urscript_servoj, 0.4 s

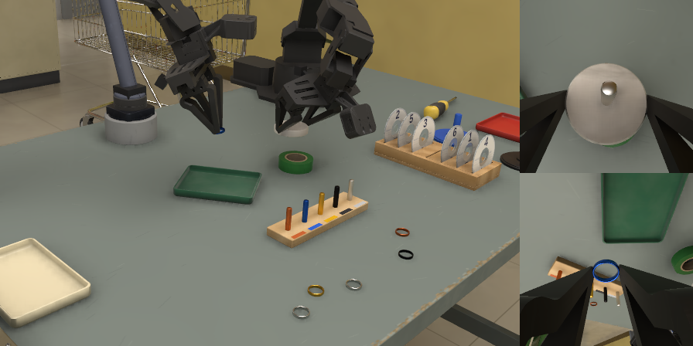R joints 62 7 103 -15 48 37, 310 -88 131, 35 24 -90, -55 83 1, 20. L joints 46 40 64 21 103 35, 314 105 79, -55 8 -83, 18 98 -2, 59. Camera 912 -735 454, -57 71 -41, 77 64 5
servoj([1.0805, 0.1233, 1.7974, -0.2661, 0.8432, 0.6377]) # right
rq_move(178) # right
servoj([0.8052, 0.6933, 1.1199, 0.3612, 1.8001, 0.6181]) # left
rq_move(27) # left

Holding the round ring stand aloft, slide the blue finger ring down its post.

servoj([1.2473, 0.1289, 1.7081, -0.3707, 0.9264, 0.8368]) # right
rq_move(217) # right
servoj([0.8217, 0.7036, 1.0804, 0.4795, 1.7076, 0.8855]) # left
rq_move(66) # left
